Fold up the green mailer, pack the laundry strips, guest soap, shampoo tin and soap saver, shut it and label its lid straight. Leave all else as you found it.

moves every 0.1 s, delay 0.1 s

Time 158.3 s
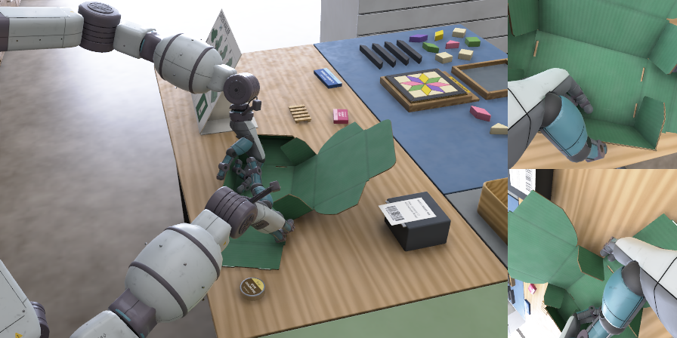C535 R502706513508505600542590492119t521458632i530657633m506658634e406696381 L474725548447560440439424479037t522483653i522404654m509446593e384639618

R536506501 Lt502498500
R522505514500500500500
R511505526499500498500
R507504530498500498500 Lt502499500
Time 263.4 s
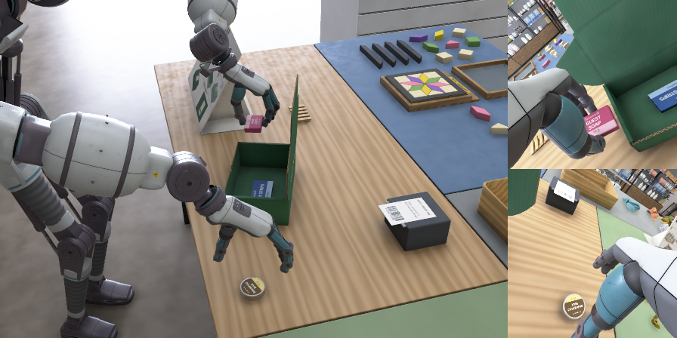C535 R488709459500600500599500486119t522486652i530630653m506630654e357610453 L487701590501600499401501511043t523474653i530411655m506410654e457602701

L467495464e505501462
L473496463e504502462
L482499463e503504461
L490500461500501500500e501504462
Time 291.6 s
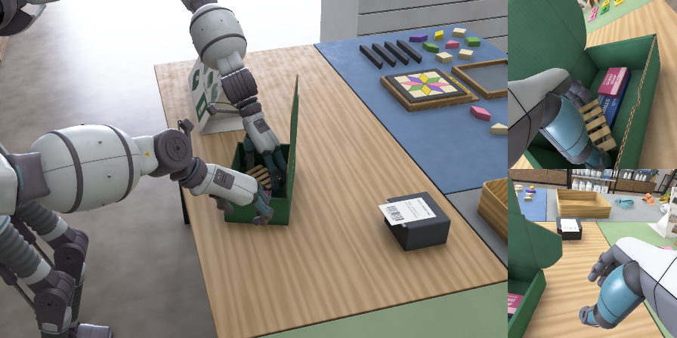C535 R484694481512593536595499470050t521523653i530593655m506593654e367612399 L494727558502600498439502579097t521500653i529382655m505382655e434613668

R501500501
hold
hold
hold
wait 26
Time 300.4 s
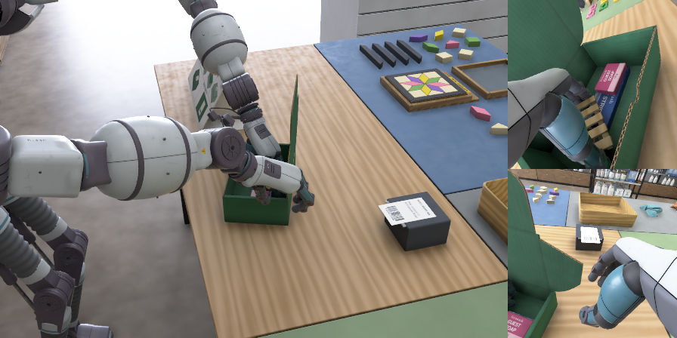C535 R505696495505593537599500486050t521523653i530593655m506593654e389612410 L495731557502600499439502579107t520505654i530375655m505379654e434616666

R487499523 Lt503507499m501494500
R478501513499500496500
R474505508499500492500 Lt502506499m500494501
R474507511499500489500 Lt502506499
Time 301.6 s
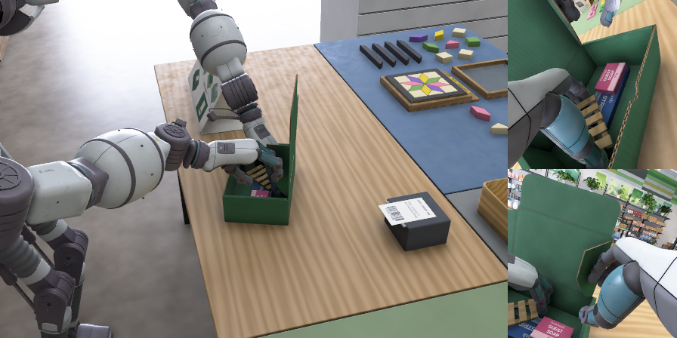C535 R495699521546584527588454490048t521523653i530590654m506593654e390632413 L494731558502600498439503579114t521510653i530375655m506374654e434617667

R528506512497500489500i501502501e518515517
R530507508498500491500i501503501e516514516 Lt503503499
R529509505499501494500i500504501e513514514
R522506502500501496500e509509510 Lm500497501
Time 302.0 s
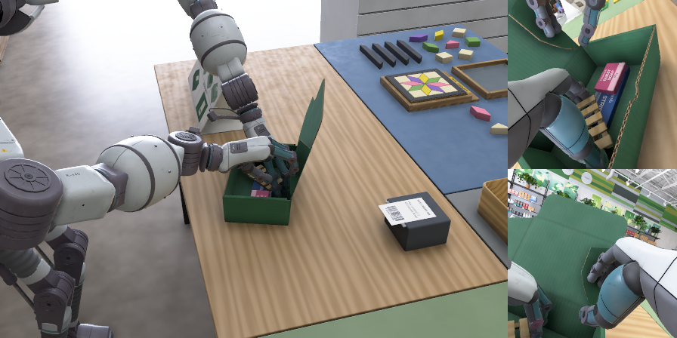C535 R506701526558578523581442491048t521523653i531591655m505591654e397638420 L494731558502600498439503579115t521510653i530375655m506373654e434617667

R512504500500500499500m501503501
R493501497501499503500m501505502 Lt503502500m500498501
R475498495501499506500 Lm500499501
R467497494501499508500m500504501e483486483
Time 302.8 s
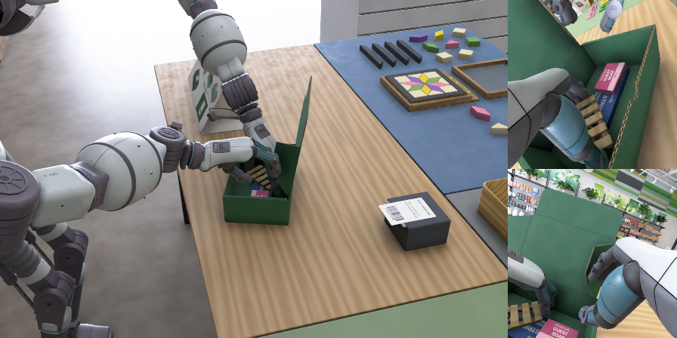C535 R488699522548583527587453490051t521523653i530593655m506594655e388634413 L494731558502600499439502579114t521510653i530378655m506372654e434617667

R468498492503501506500 Lt500490502i500503501m500504501
R480500494501501505500m499499499 Lt500493502i500501500
Lm500504501
hold
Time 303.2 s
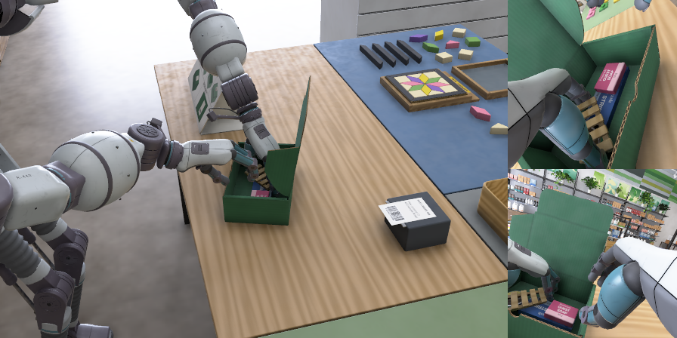C535 R479698520544585528590458488050t521523653i530593655m506593655e383631409 L494731558502600498439502579113t520509653i530379656m505372654e434617667

Lt501492502
hold
hold
R502502499
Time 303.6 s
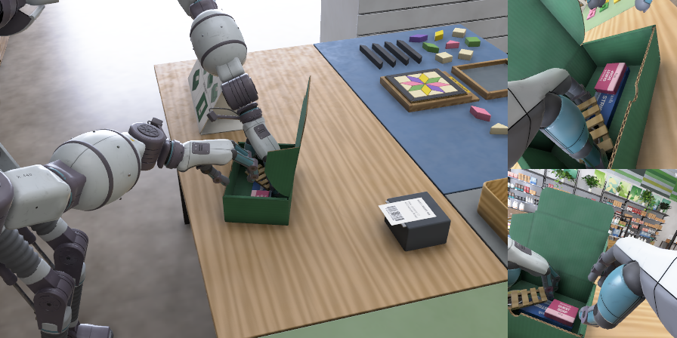C535 R479698520543586528590458488050t521523653i530593655m505593654e383631409 L494731558502600498439503579113t520510653i530379656m506373654e434617667

hold
R502502499
hold
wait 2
R506486515499500505500t500497500i500503500m500504500 L499491503
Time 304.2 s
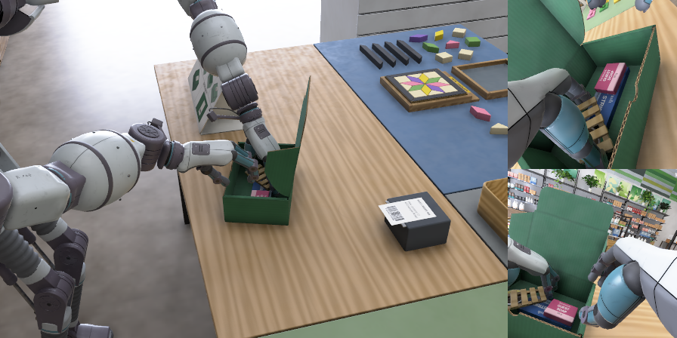C535 R479699520543586528590458488050t521523653i530593655m505593654e382631409 L494731558502600498439503579113t520510653i530379656m506373654e434617667

R509474529497501511500t500493500i500506500m500507500 L499468502e498473507
R512478533496501513500t500490500i500509500m500510500 L502449500e497460507
R512495528495501514500t500490500i500510500m500510500 L499447502499500500500t501492501i500499499e495461509
R513518519495501514500t500493500 L490460511498497502500t500496501i500497499m500501500e489475521
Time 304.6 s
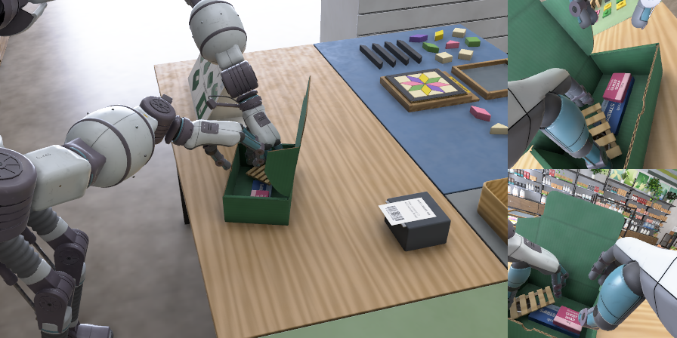C535 R482691529533591525594469488062t521517653i530599655m505600654e393626415 L495719558502600498439503579103t521503655i530384657m506376655e433607669

R517531512496502514500 L484469521497492503500t500507498i500488497m500500499e482487534
R520542509496502514500e530505527 L478481533495488504500t500507499m500499500e474499545
R520544510496501513500e529507528 L476488541494486505500t500507498i500491497m500499500
R517543509496501510500e524510525 L482492546493485505500i500499499
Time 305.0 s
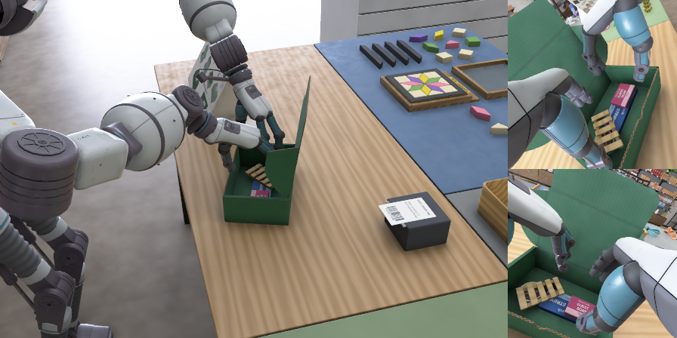C535 R488703535514597518599489487075t521510653i530606655m505606654e407626426 L488704566500600494431504572109t521506654i530377656m506376654e425601683

R511543506497501508500e518514522 L491494545493485505500
R506540502e509517515 L504494543494485505500
R502538499e503518510 L514496541494485506500
R499535498 L523498540494485506500
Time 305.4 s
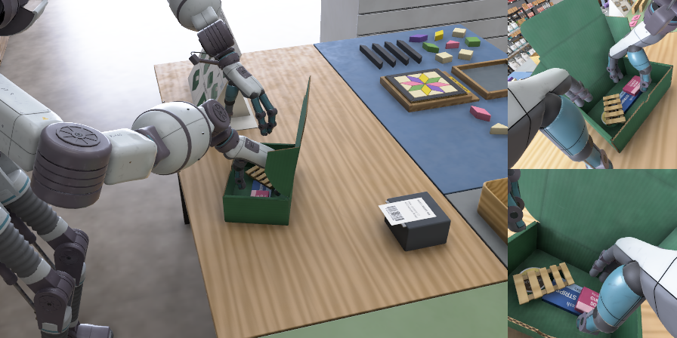C535 R493723538502599514599500487075t521510653i530606655m505606654e415633437 L485700588496598481414506552113t521509653i530376655m506375655e408604704

R500520500m501500500 L518499527496490503500
R500507500 L508501511
R499506500500500501500
R501500500500500500500m500502502 L500500499500500500500
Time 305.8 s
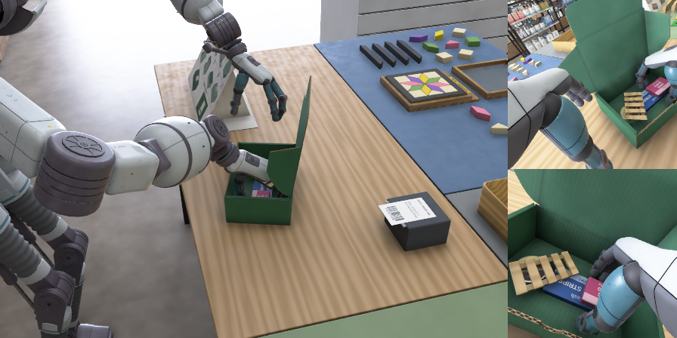C535 R494729537503599514599499486075t521510653i530606655m506605653e415636437 L490699597494597476409505541113t521509653i530376655m506375655e405605707

R501500500m500502502
hold
Rm500503501
hold
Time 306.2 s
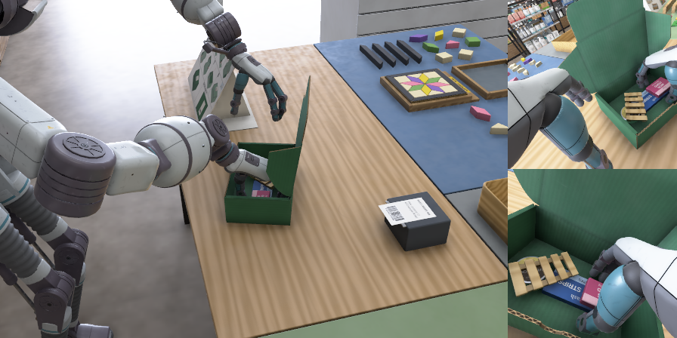C535 R494729537504599513599498486075t521510653i530606655m506605655e415636437 L490699597494597475409505541113t521509653i530376655m506375655e405605707

R500503500 L503501501500499501500
R498510500501499502500m500503500 L513501508498495502500
R497515499501499503500 L524501516496491503500
R497516499 L528502519496490503500
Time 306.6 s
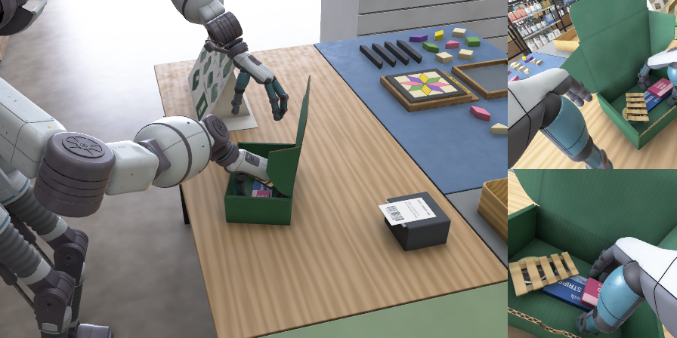C535 R494729537504599514599498487076t521510653i530606655m506606654e415636437 L492699598494596474408504538113t521509653i530376655m506375655e405605707

L532502516496489503500e504502496
L540502506495487504500e513503488
L543501494495487504500e519505481
L526502479497492502500e518507481
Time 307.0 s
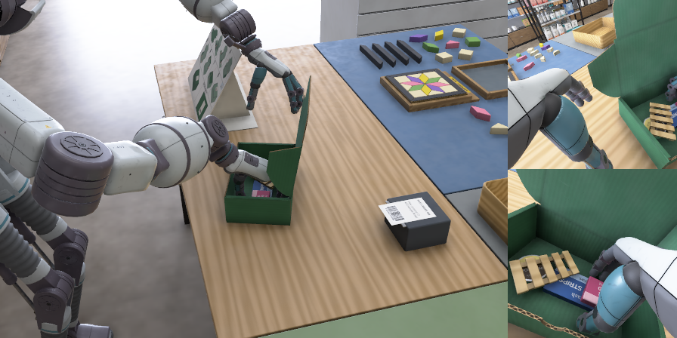C535 R493729537504599513599498487076t521510653i530606655m506607653e415637437 L505699604494594466402501521113t521509653i530376655m506375655e408606704

Rm500501503 L508498470499496500500e513504486
L492498473e506504494
L484499482e498504502
Rm500501503 L478499493500500497500i501500500e489507512
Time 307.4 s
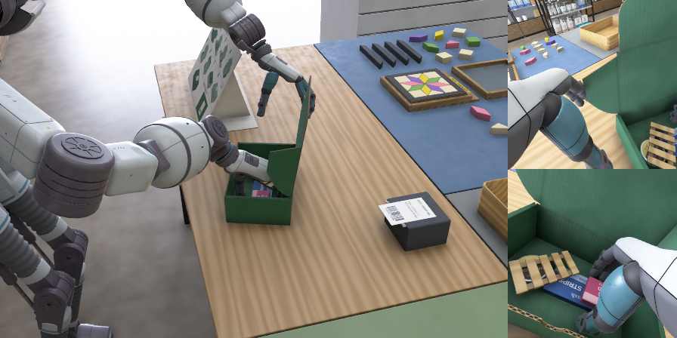C535 R493729537504599513599498487076t521510653i530606655m506607653e415637437 L510699594494593463401499513113t521509653i529375654m506375655e414608698

Rm500501503 L474502498499500494500e482512519
L472506499499502492500
L473508497499503490500
Rt501500500 L474511492499502489500
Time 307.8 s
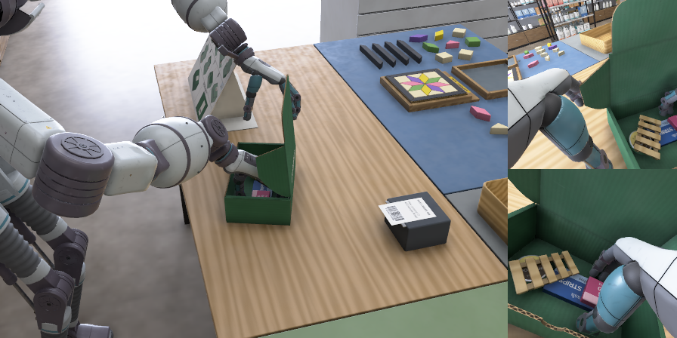C535 R493729537505599513599497487076t521510653i530606655m506606654e415637437 L499699593502592462401507513113t521508653i529375654m506375655e407614705

Rm499502503 L478512487499500487500
L485510479499499485500
L492507474500500485500i501503501e497537494
L501506471501501485500e504532488
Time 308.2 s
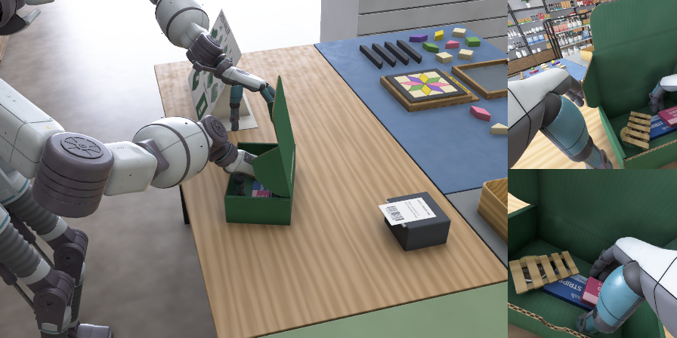C535 R493729537505599512599496487076t521509653i530606655m506606654e415637437 L490703587519590461404526513114t521509653i529373654m506375655e400629709

L509505472501502485500i502503501e506531485
L513506474500502486500i502502501e506530483
Rt501501500 L517507476500501487500i503501501
L521510479500500489500
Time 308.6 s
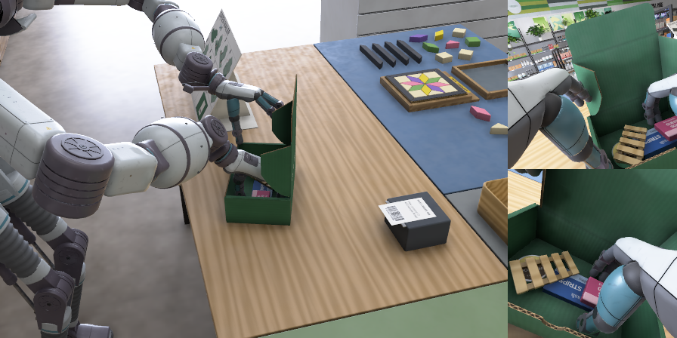C535 R493729537505599512599496487076t521509653i530606655m506606655e415637437 L493703576537584461412545514115t521512652i529377655m506375655e402642703

L524511481500500490500
R498515499 L527510485500500492500i501499500
L525510489499499494500i501498499e507516483
L519507493i500498499
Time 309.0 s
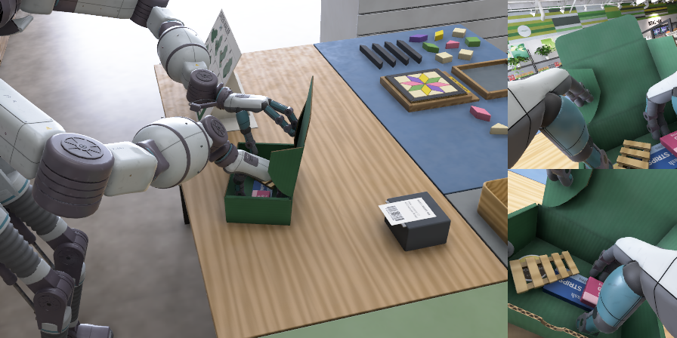C535 R493729537505599512599496487076t522509653i530606655m506606655e415637437 L503706569549578462419557514112t521509653i531377656m506376655e405653695

L509505498500500500500i499499499
Rt499500500 L492501506500501504500i499495498m501497500
Rm500501502 L476498512501501507500i499494498m500496500
L469496516501501508500e489479523
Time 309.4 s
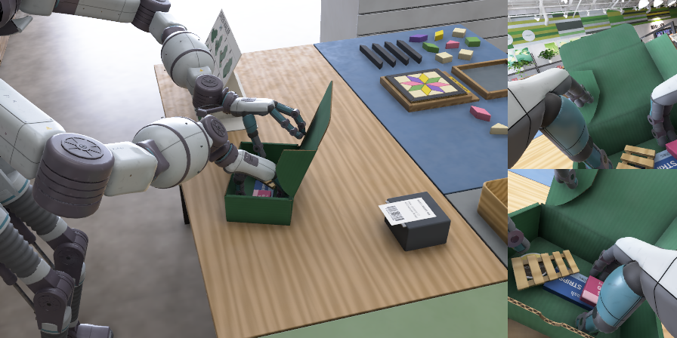C535 R494729537506599513599496487076t523510653i530606655m506607655e415637437 L505707568550577461420559513110t521509653i530380656m506376655e405654694

L468494516501501509500i500493497m500499500e489477524
Rt498500500 L468495516500501509500i500492497m500501500e486479523
L468497517500501508500i500491496e484482523
Rm500501502 L467498519500500508500t500507499i501488496e482483523
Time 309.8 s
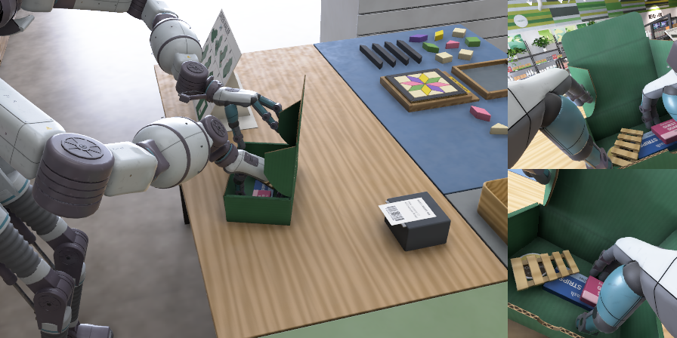C535 R494729537505599513599496487076t522510653i530606655m506607654e415637437 L490704575542582461414550513105t522502654i529379656m506374655e400646703

L469501518500500508500t499513498i501495498
Rm499501502 L484497510500500505500t500503499i500499499
L496500503i500501500
Rt499499500 Lt500499500
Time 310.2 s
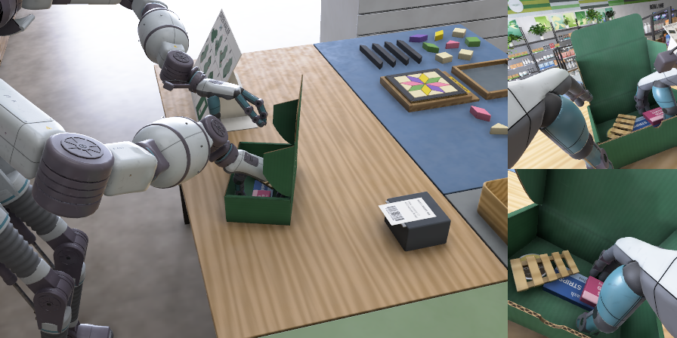C535 R493729537505599513599497487076t521510653i530606655m506607654e415637437 L478703581535585461410542513113t521510653i530378656m506375655e393641711

hold
hold
Rm499501503
L502503500
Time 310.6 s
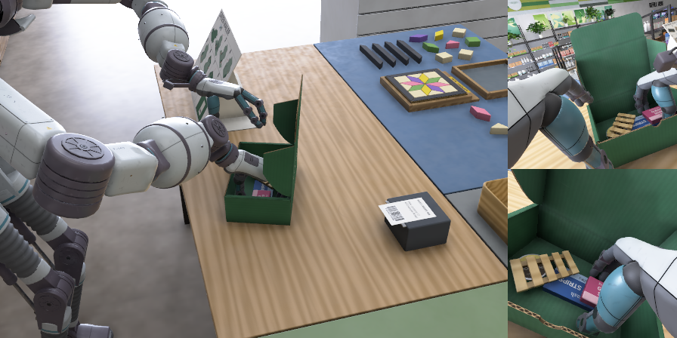C535 R494729537505599513599497487076t521510653i530606655m506607654e415637437 L478703581534586461410542513112t521509653i530380656m506375655e393641711

L503503499
L503503499
hold
hold
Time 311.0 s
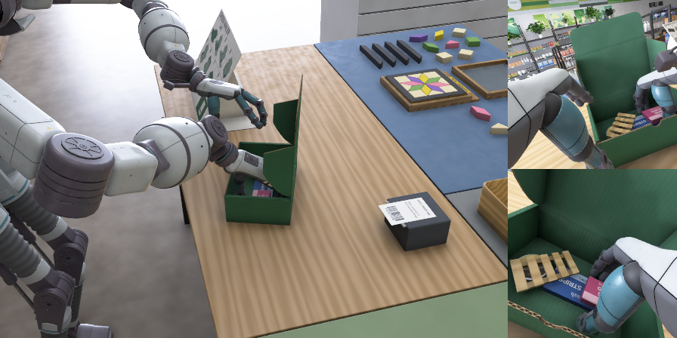C535 R494729538505599513599496487076t521510653i530606655m506606654e415637437 L478704581534586461410542513112t521509653i530380656m506375655e393641711

hold
R498492498t500503500i500497500m500496501e500489496 L501481499501498495500t500495500i500496498m500503500
R498470498t500507500i500494500m500493500e499478492 L501461498501497490500t500492500i500499498m500507500
R500451499t501510500i500491500m500489499e499471490 L504452495502496488500t500489500i500502498m500510500
R497447500501500501500t500511500i500490500m500489499e498472491 L508458491502496488500t500489500i500505498m500511500
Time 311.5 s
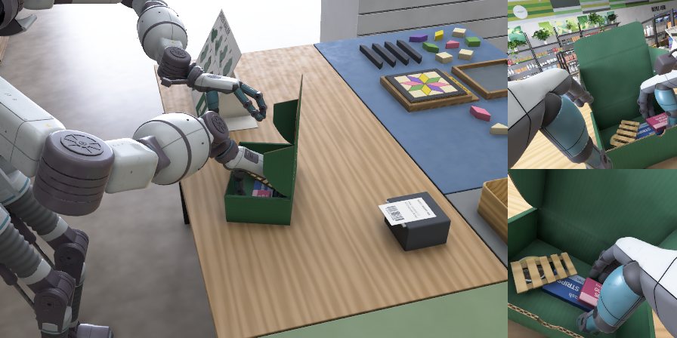C535 R493724537503599513599499487070t521512653i530603655m506603655e415633436 L479695581541583462413548511106t521505653i530379656m506378655e392640712

R490459501499500496500t500510500i500489500m500489500e495483491 L514464485502496488500t500489500i500507499m500511500
R485470502497501490500t500509500i500489500m500489500e494493493 L522466481502496488500t500489500i500508500m500511500
R479485499495502486500t500509500i500489500m500489500e492503493 L525471477502496488500t500489500i500510500m500511500
R477491496495501484500t500509500i500489500m500489500e490508492 L527470476502496488500t500496500i500510500m500505500
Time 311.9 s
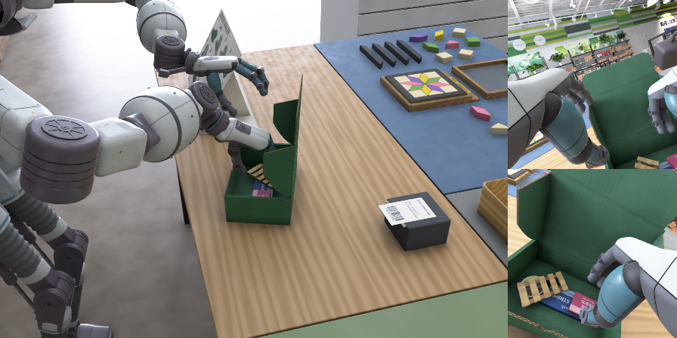C535 R490705537510599512599491486045t521525653i530590655m506589655e413625431 L486677576557575468422562508081t521491653i530387654m506392655e399639707

R474496493495501483500t500510500i500489500m500489500e488512491 L526468477502496488500t500497500i500511500m500505500
R471502489494501483500t500510500i500493500m500494500e486516491 L525469478501496488500t500498500i500505500m500504500
R471503488494501483500t500510500i500493500m500494500e485518491 L525469477501496487500t500497500i500505500
R472504487495502483500t501509497i500491497m500495498e485518492 L526469477502496487500i500502500m500501500
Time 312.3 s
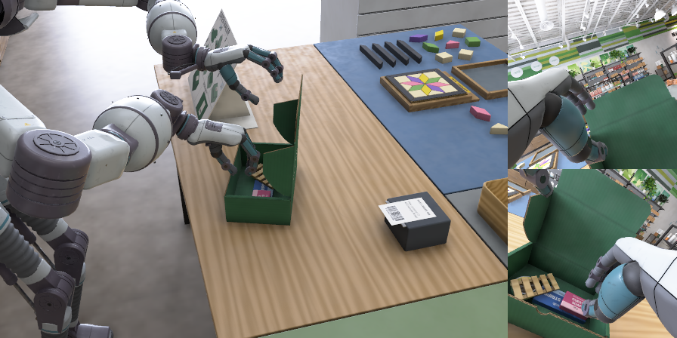C535 R480702534535594504593466486020t522536653i530577655m506577655e408630427 L498663567571565474434575506065t522485653i529400655m506400655e410640696

R473506486495502483500t500499500i500497500m500498500e487519494 L527471477502496488500t500491499i500507499m500503499
R475507486495501483500t499500500e487520495 L527470477502496488500t500499500i500501500m500501500
R479511486495501483500t500503500i500498500m500499500e489521498 L527472478502496488500
R484513485494502482500t501517495i499489496m500494497 L528473479501496488500
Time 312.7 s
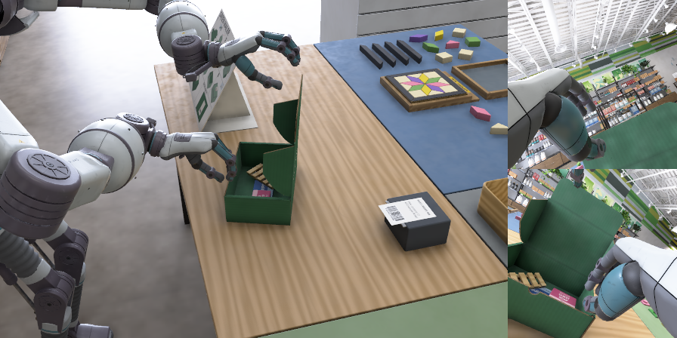C535 R470703527557582497581443487012t522541653i530572655m506573655e402637424 L510648557583552480448585505055t522479653i529405654m506403654e421639683

R489517485494502482500t500500501i500501500m501500500 L533487483501496488500m500499500e515502470
R493519486495501484500t499496502m500502501 L535504488502496488500e512508472
R497513491497500490500 L524518494e505513482
R499506497499500496500 L506526499500499497500e499515493
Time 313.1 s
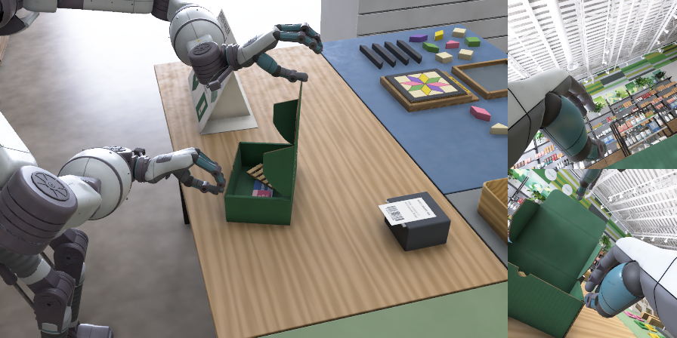C535 R466708520575565491564424491005t521545653i530571654m506572654e398646424 L524640550592536487464593505060t521482653i529402654m506402655e428639670

L488518504e495511503
L476515505e493510509
L474515505t499513501e492509511
L476518505t498517501e491510510
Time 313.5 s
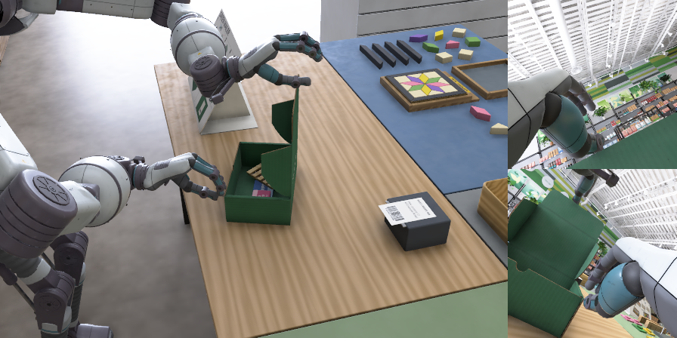C535 R465709520578562490562422491009t521543653i530573655m506573655e398647424 L521645551593534487467594504048t522470652i529402654m506401655e427643670

L478522504t498520501e491512509
L479527504t498524500e491515507
L483532504t499527500e491517506
L487530504t500523499e492516504
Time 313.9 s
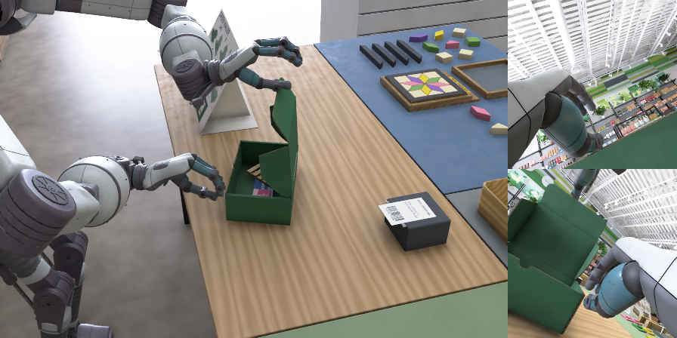C535 R465709520578562490562422491009t521543653i530573655m506573655e398647425 L509650552593535487465594504052t521474653i529402654m506401655e423647674

L489527503t499514499e493514502
L491527502501500501500t499507500e494512501
R499500500 L497518501502500507500t499502500e497502502
L504509500502500514500t499501500e502492503
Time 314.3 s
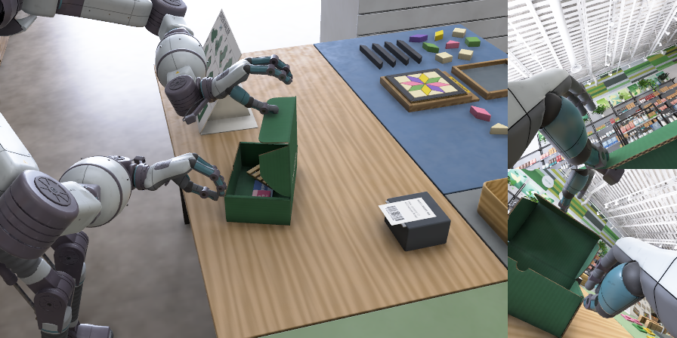C535 R465709520578562490562422491009t521543653i530573655m506573655e398647424 L505661553593535487465594505070t521492653i529402654m506401655e421653675

L507505500502500518500t499500500e505486502
R501502501 L507506499503500519500t499500500e506484502
R502502507 L506503499503501519500t499500501e506482500
R503504514 L506503499503501519500t499501501e507481499
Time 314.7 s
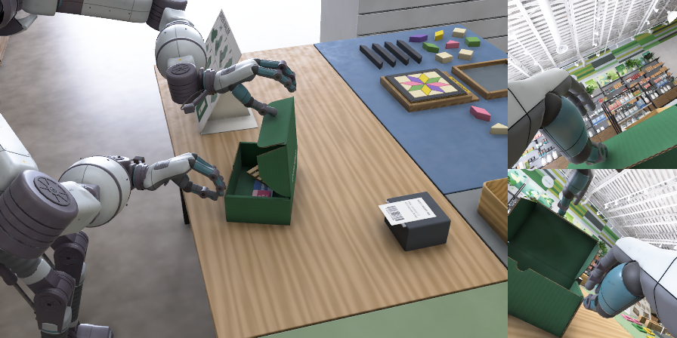C535 R465709520578562490562422491009t521543653i530573655m506573655e398647425 L506665553582556489444583507064t522486653i529402654m506401655e422648675

R504504517 L507504499503500518500t499501501e508481497
R505504517 L508503499503500518500t499502500e509481495
R505503517 L507503499503500519500e509481495
R504504517 L507503499503500519500e509481494
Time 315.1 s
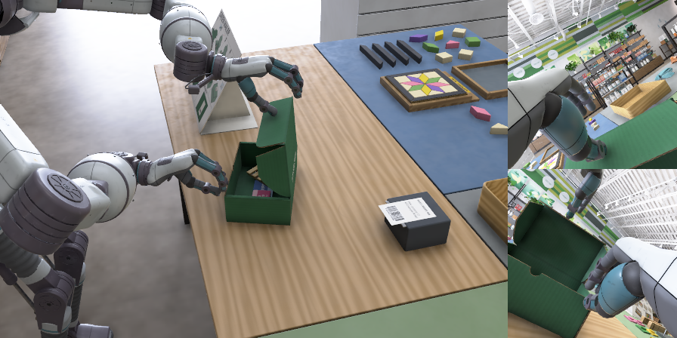C535 R467710526578562490562422491009t521543653i530573655m506573655e402650430 L508666553564577491424564510061t521483654i529402654m506401655e426639674

R504503517 L508502499503500518500t499503500e509481492
R503503516 L507503499502500518500t499502500e508483491
R502503510 L506505499502500518500t499501500e508485490
L505506499503500518500e508486489
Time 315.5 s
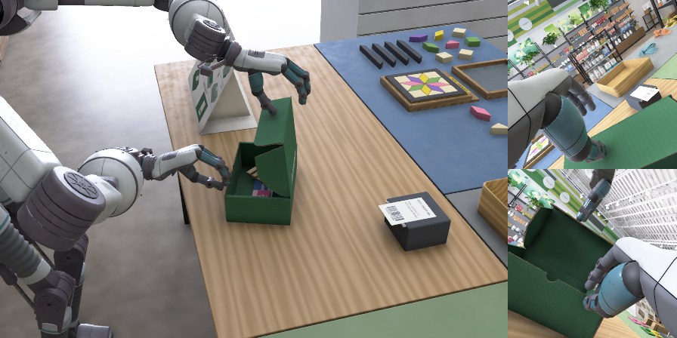C535 R468712534578562490562422491009t521543653i530573655m506573655e407654436 L510668552540592495409540512062t521484653i529402654m506401655e430631671

L504507499503500518500e508488488
L504506499502500518500t499500500
L504507499502500518500
L504507500503500518500t501499500
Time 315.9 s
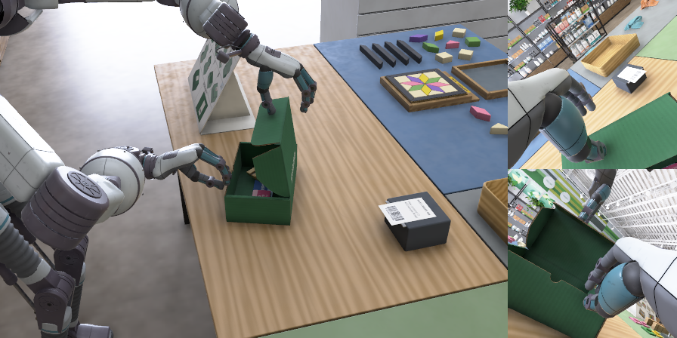C535 R468712534578562490562422491009t521543653i530573655m506573655e407654437 L511671552513599498402513513062t520484653i529402654m506401655e433626666

L504508499503501518500
L504508499503500517500t501498500
L504508499503500517500e508495478
L504508499502500518500e508495476
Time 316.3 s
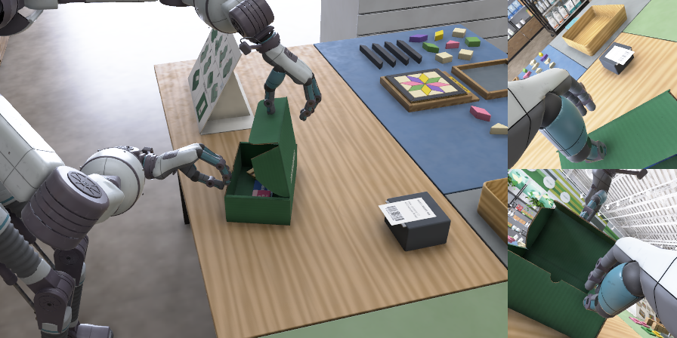C535 R468712534578562490562422491009t521543653i530573655m506573655e407654437 L511674552485599502402485513062t521484653i529402654m506401655e437624657

L505508499502500518500t501498500
L504508499503500516500t501497500
L502506499502500509500t502497500
Lt502496500
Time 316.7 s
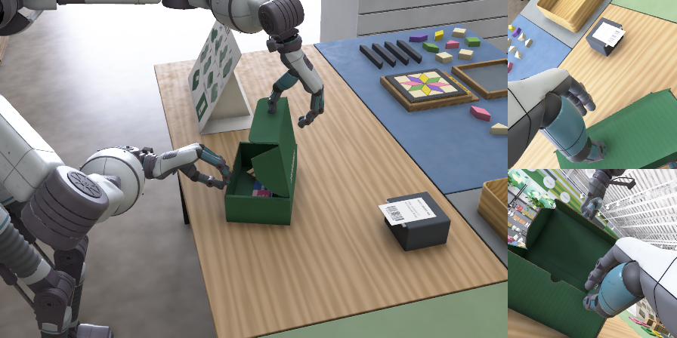C535 R468712534578562490562422491009t521543653i530573655m506573655e407654437 L512677552457590506411457512062t520484653i529402654m506401655e441623645

hold
L500501500500500499500t503495500
hold
L501502500
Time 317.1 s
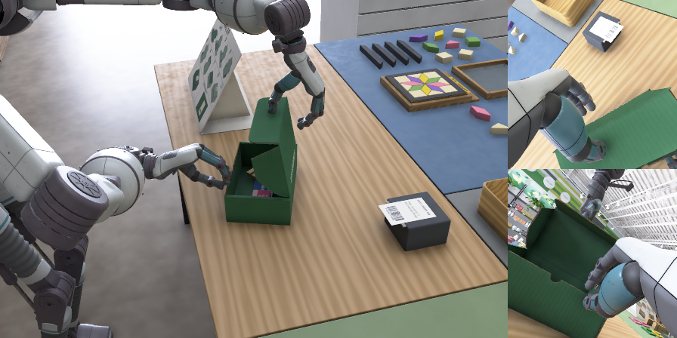C535 R468712535578562490562422491009t521543653i530573655m506573655e407654437 L511677552456590506411456513061t521483653i529402654m506401655e441623644

Lt503495500
R500500499
R499500499
hold
